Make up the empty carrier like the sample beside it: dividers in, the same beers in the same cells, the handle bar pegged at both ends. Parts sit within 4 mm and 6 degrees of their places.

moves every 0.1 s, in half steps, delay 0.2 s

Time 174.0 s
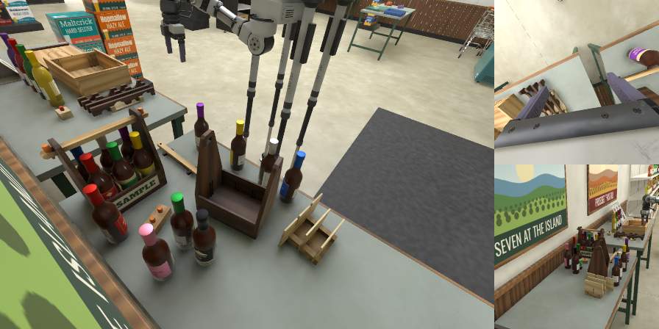C544 R432592508499600500565500424110e452549593

hold
R500494500
R500482500e500482500
R500470500e500470500
R500470500e500468500
R500484500e500482500
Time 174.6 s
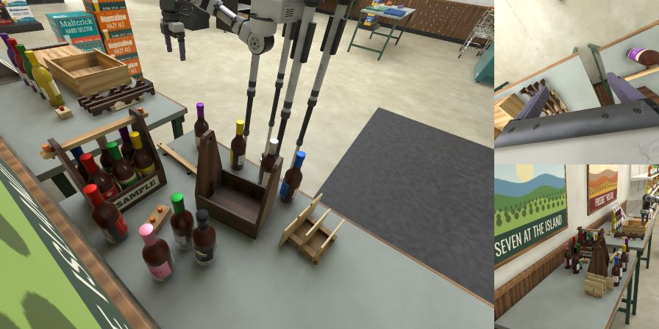C544 R432588508499600500565500424110e452546593

hold
hold
hold
hold
B500501502
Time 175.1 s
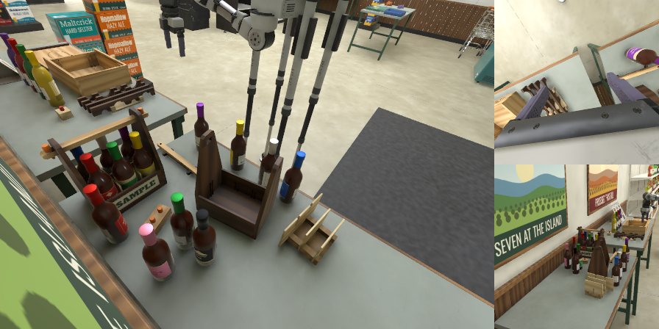C544 R432586508499600500565500424110e452544593

B502505508
B505511518
B508519529
B511526540
B513532549
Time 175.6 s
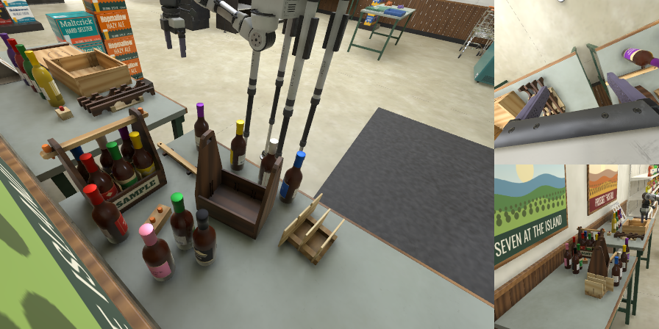C544 R435586501500600499567500426110e453544584

B514536557
B515540563
B516543568
B517544570
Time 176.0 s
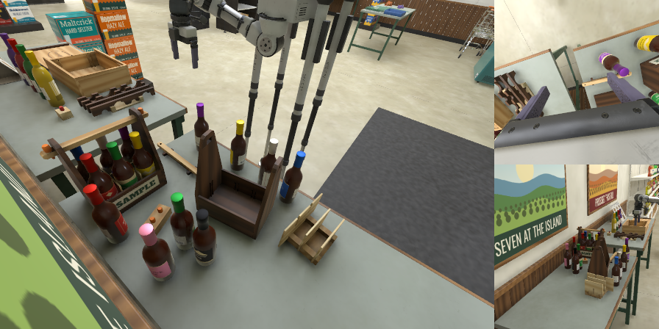C544 R454586468500600500577500436110e460544552

B517544570
B517543568
B516542565
B515538560
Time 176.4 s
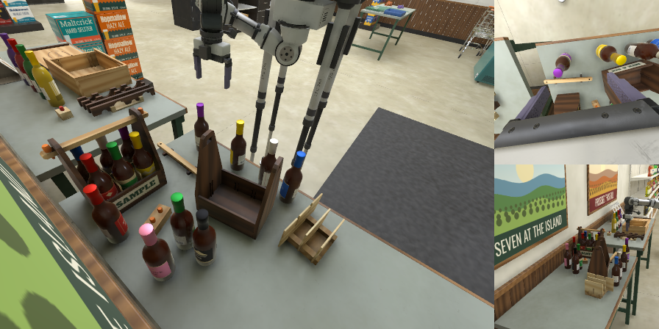C544 R487586430500600500588500452110e477544512

B513533553
B511528544
R497500503 B509522535
B506515524
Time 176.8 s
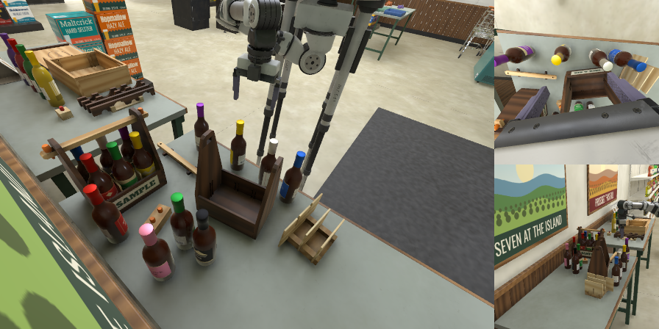C544 R520586403499600500595500467110e495544485

B503507513
hold
hold
hold
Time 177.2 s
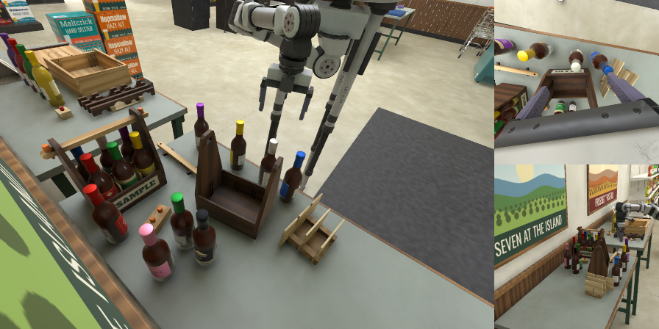C544 R534586395499600500596501473110e502544477

hold
hold
hold
R500498500500500500460
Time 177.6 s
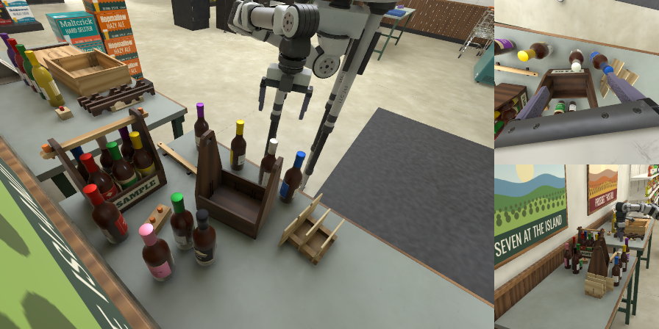C544 R533586395500600499596500473110e501544477

R503484494500502500460
R508470483500504500460
R516466461500506500500
R528474439500510500500
R535498419500514500500
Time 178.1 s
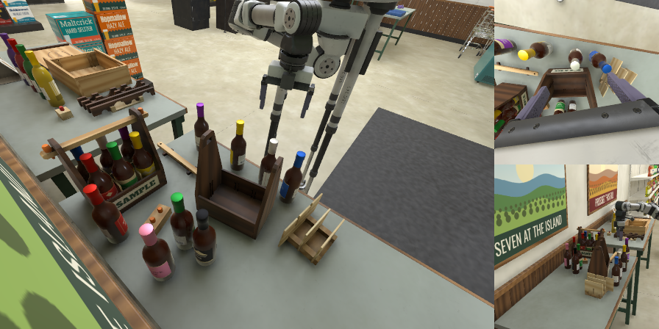C544 R534582393500600500596500471110e503541473

R539522409500518500500
R539550406499522501500
R538572410499524501460
R534590417499526501460
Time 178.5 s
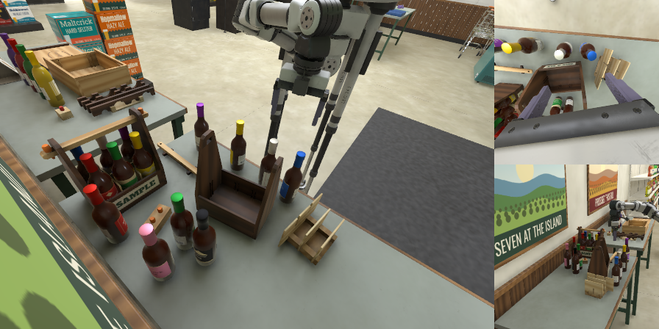C544 R541583376500600500592500461089e508540455

R533598425497526500463
R529604432497526500500
R528608436500526500500
R525610439500524500500
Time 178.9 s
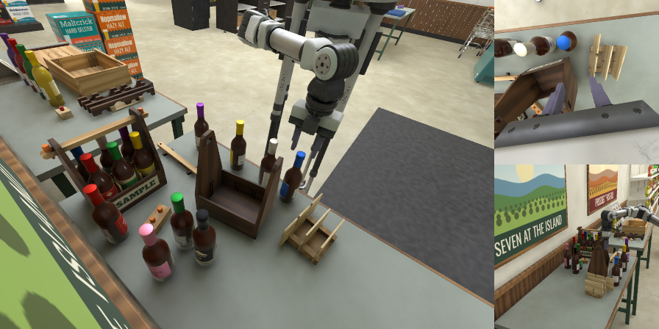C544 R548601360500600500584500446031e512547440

R523612445499522501500
R518610457497518500500
R514600470497514500500
R508580483500508500500
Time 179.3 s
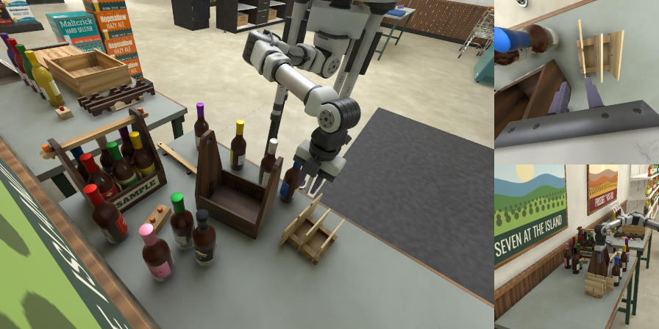C544 R553622348499600500574501433030e517558428

R502556491500504500500
R501528499
R500510500
R500500500
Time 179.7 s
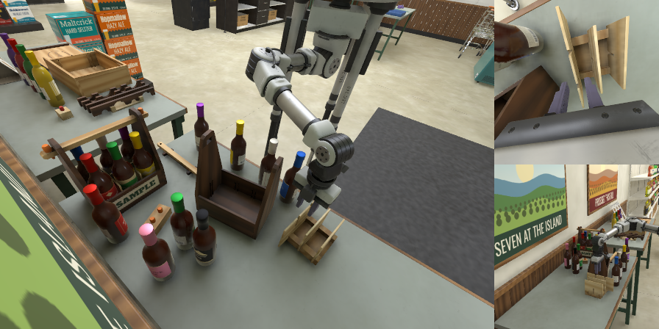C544 R554637345500600500570501429030e518565425

hold
R500502500
R496512502
R493524502
R494536500499500499500
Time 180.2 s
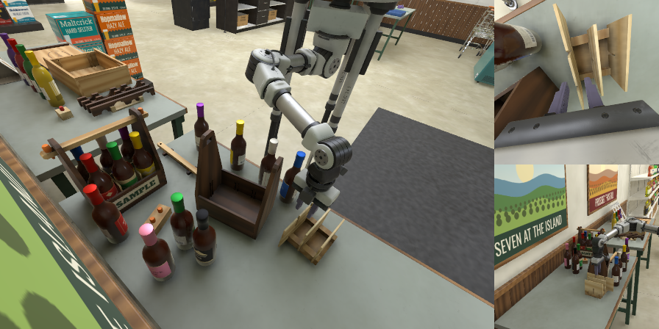C544 R554638345500600500570500429030e518565425

R497542500
R500538500
R500528500
R501514499
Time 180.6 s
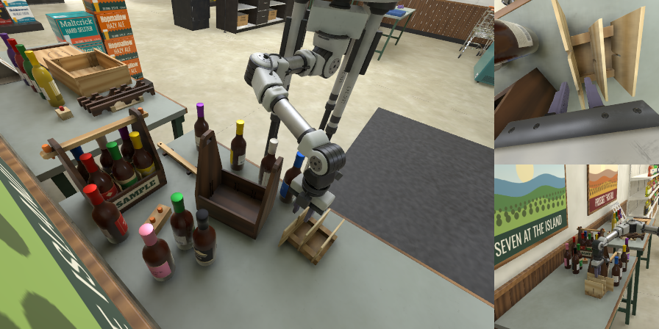C544 R553645345500600499570499429030e517569425

hold
R500500500
hold
R499500501500500500470
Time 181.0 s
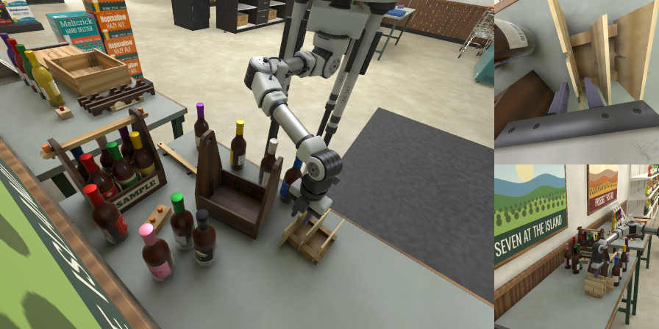C544 R554648345500600499570499429030e518570425

hold
hold
hold
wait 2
R500496500
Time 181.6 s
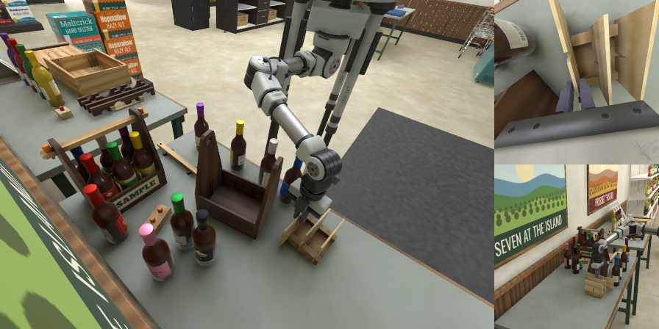C544 R553648345500600499570499429005e517570425

R500480500
R500454500
R500418500
R500390500
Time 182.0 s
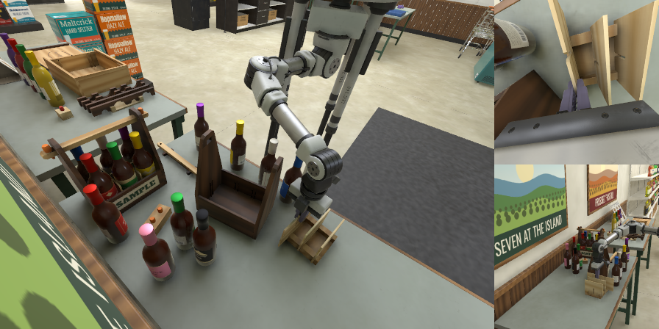C544 R553645345500600499570499429004e517568426

R499372501
R494366503
R490362505
R486362506e511430518
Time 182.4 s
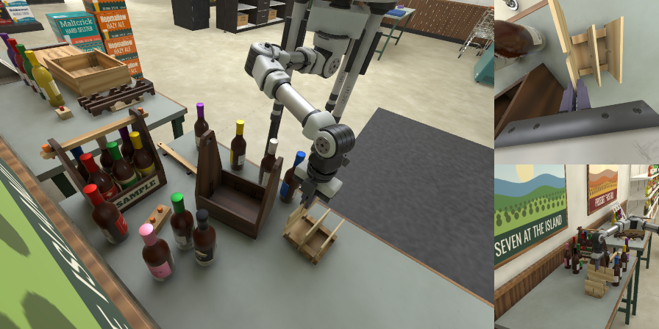C544 R553623345500600499570499429004e518556428

R479364511e511432521
R472368516e510438522
R461374522
R449382527
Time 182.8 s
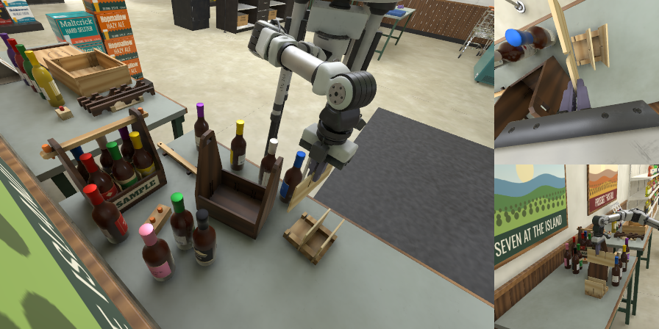C544 R549595347500600499570500429004e519543432

R433406536
R416434543
R402474546500504500500
R396508547500508500500
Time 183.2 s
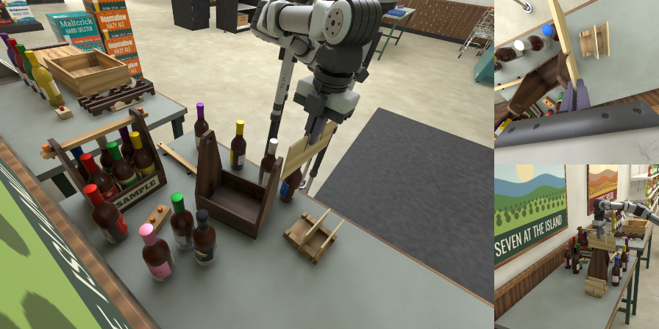C544 R538573353500600499570500429004e518535440

R400548542500518500500
R407576535500528500500
R418598526501538501500
R430612518501544501500e472540528
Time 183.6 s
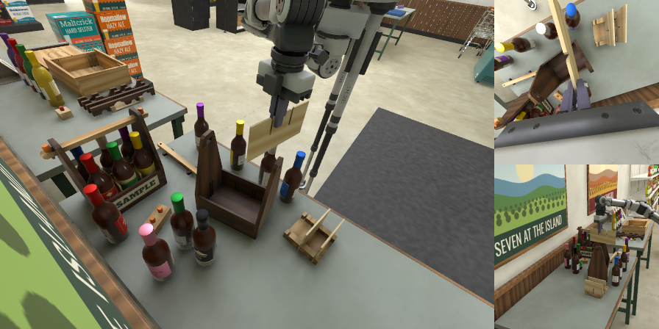C544 R518577362500600499564499423004e510539451

R442622510500548500500e476544521
R451624507500548500500
R462622503500540500500
R472612501500532500500
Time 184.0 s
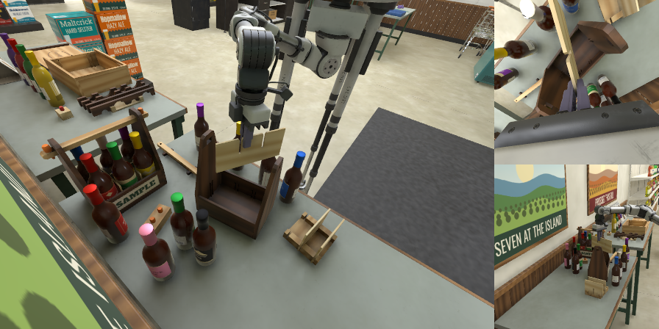C544 R504600365500600500537500407004e505548455

R483590501500520500500
R492562500499510501500
R500532500
hold
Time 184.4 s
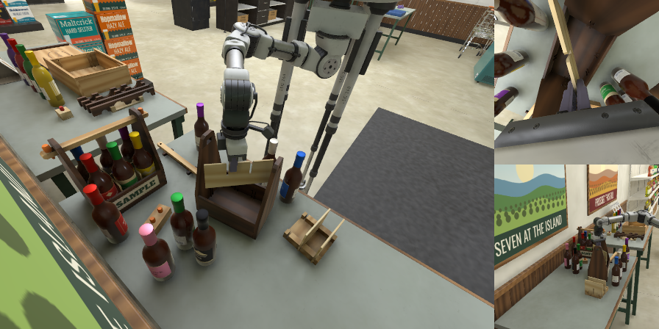C544 R499621366500600500518500402004e502557455

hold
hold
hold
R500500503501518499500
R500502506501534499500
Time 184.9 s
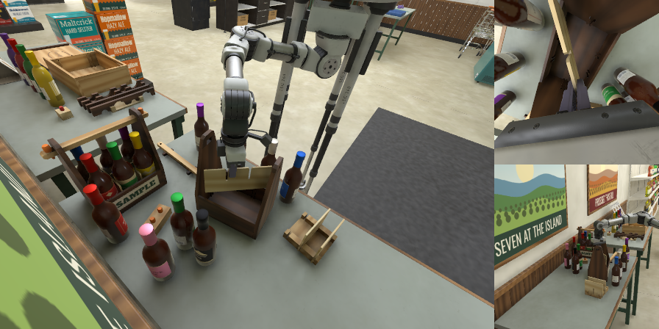C544 R499624366499600499517499402004e502558455

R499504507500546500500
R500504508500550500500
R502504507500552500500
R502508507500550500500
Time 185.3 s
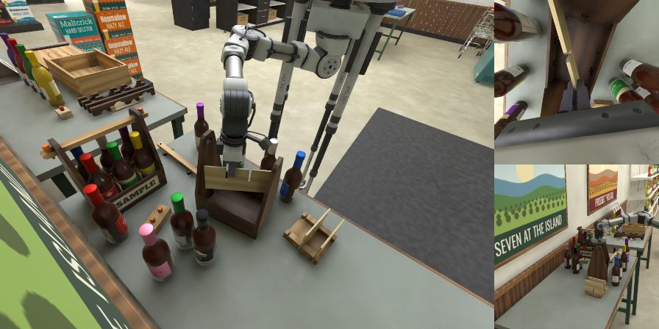C544 R499624367500600500488500401004e502557456

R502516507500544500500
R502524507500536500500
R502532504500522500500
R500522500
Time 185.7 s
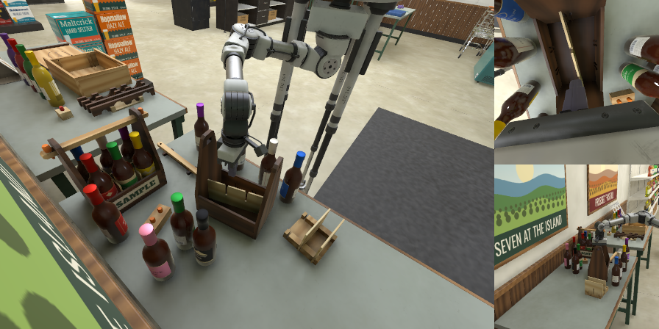C544 R500627369500600500458500409000e502557457

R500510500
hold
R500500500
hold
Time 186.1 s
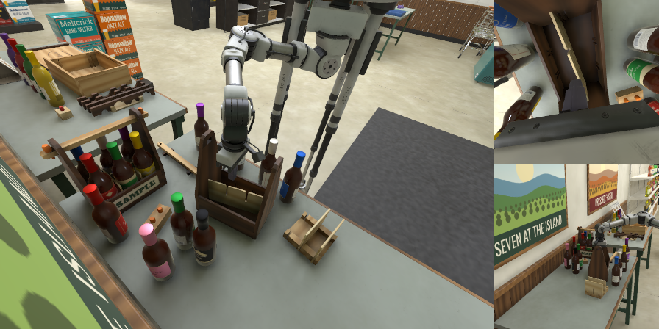C544 R500630369500600500455500411000e501558457

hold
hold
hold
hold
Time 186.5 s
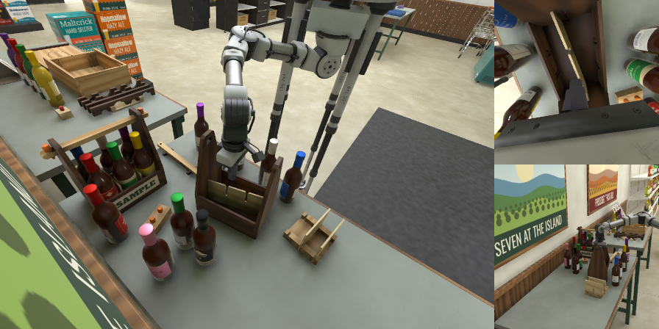C544 R500630368500600500455500411000e501558457

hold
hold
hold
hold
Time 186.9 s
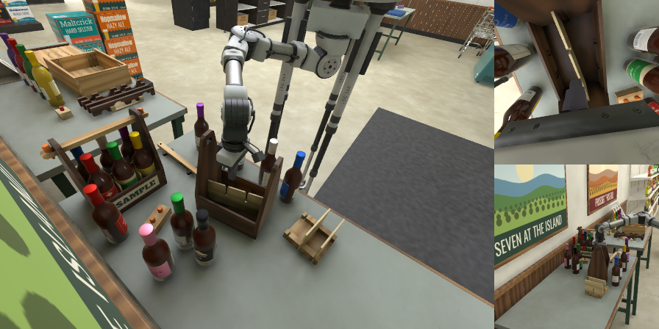C544 R500630368500600500455500411000e501558457

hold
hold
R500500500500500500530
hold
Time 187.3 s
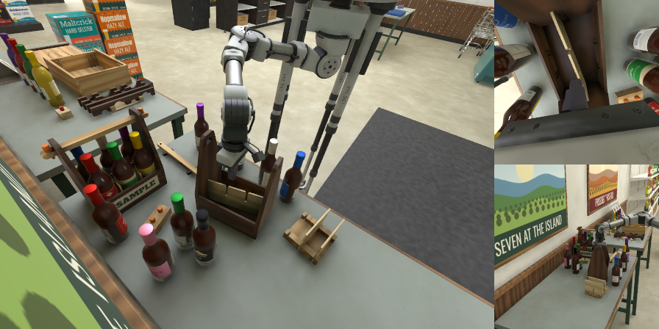C544 R500630368500600500455500411000e501558457

hold
hold
hold
hold
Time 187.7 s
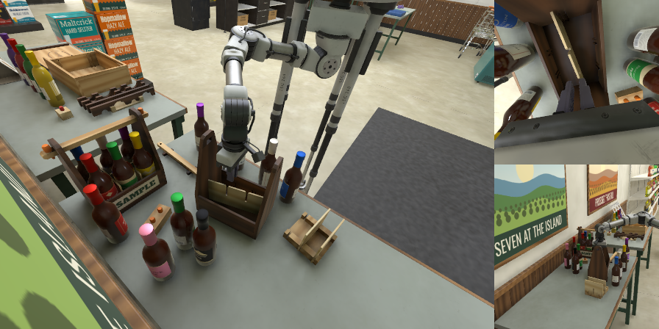C544 R500630368500600500455500411026e501558457

R500502500
R500514500500494500500
R500530500500488500500
R499548499500480500500
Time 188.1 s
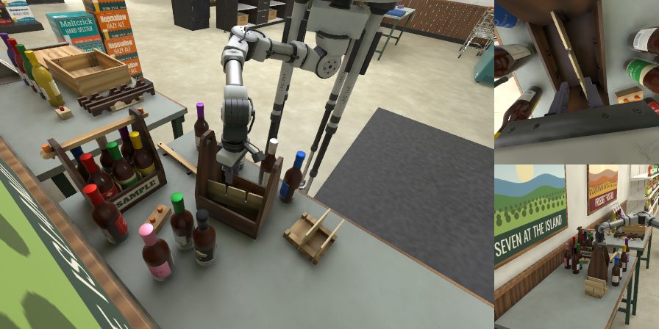C544 R500631368500600500456500410030e501559457

R500556497500480500500
R500556497500486500500
R500548500
R499538499
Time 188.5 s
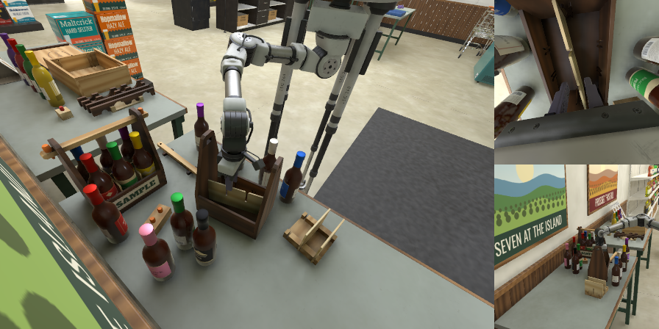C544 R500641368500600500467500406030e501564456

R500526500
R500514500
hold
hold
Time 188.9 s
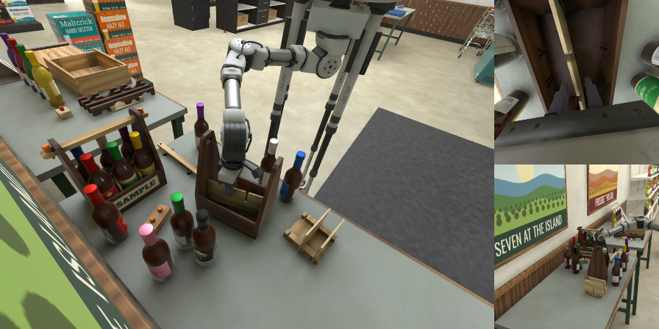C544 R500647368500600500468500405030e501567455

R500500500
hold
hold
R500500500500500500470
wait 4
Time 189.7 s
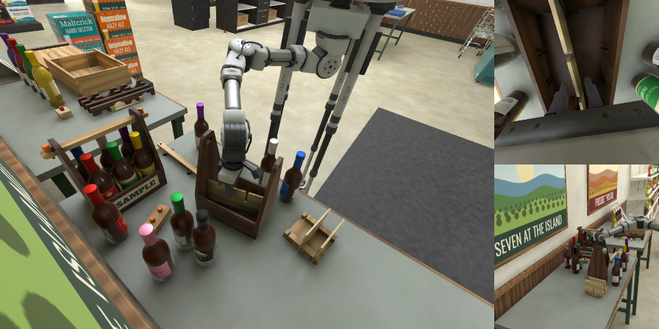C544 R500647368500600500468500405020e501567455

hold
R500496500
R499482499
R499464499
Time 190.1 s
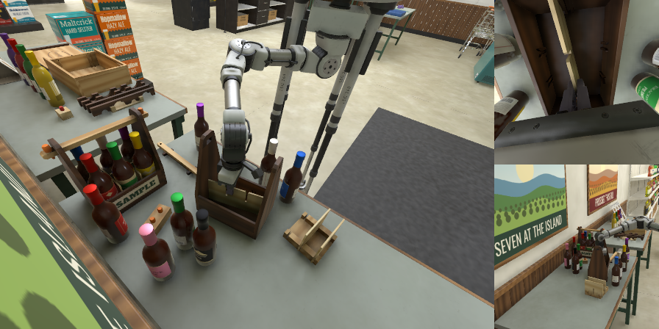C544 R500647368500600500468500405004e501567455

R499446499
R501434501
R501426499
R503428500
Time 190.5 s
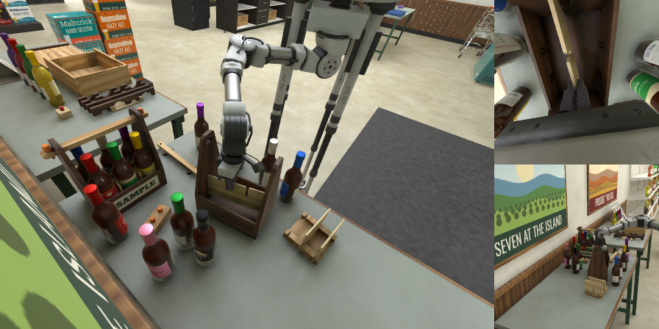C544 R499637368500600500468500405004e501562456

R501442501
R502458504
R500478503499500499500
hold
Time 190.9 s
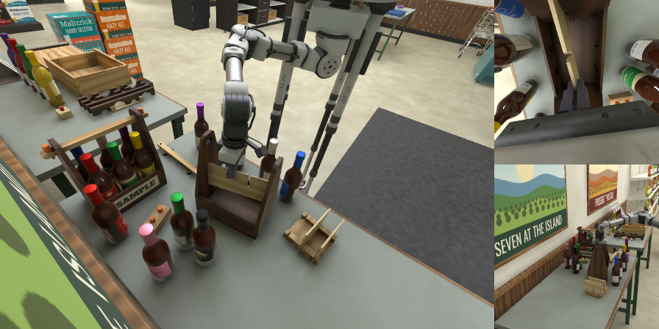C544 R500625368500600500468500405004e502556457

hold
hold
R503504500500514500500
R501512501501524501500
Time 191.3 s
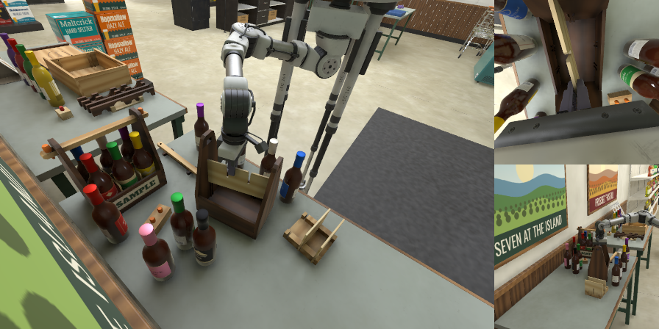C544 R500625368500600499468499405004e502556458

R501524501501522501500
R501534501500512500500
R500538500
R499538501
